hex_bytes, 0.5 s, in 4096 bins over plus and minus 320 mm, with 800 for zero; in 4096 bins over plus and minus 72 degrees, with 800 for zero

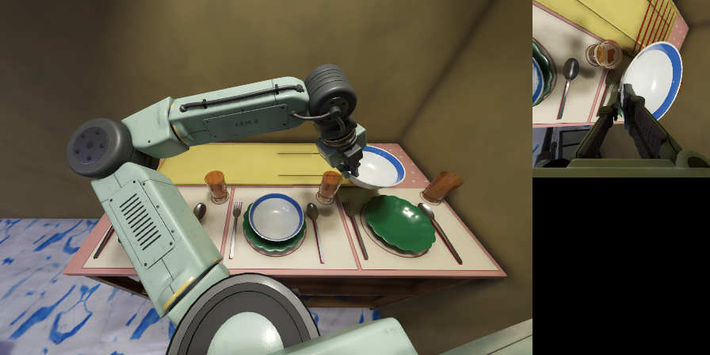R 213 327 329, 48 86 19, 79 -51 32, 6. Base. Head -14 47. Camera 534, 0 73 68, 100 0 0

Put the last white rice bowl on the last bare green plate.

5F58D3A6C8097758F9FF7800800800800800
